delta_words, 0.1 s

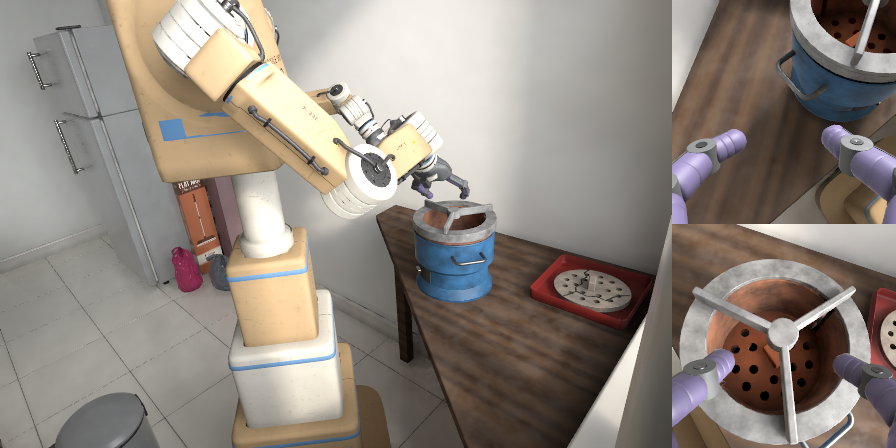R 217 410 959, 41 76 50, 84 -11 -53, 66, tips 0 -41 146, 0 41 147. L 151 428 1188, 54 77 -34, -53 0 -85, 50, tips 0 33 146, 0 -33 146. Base. Camera 682, -5 43 90, 99 11 0

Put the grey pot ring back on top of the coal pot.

R left 24 up 6 near 38 tipaway 0 close 1t500500499i500500500 L right 0 close 1i500500500 B500500500
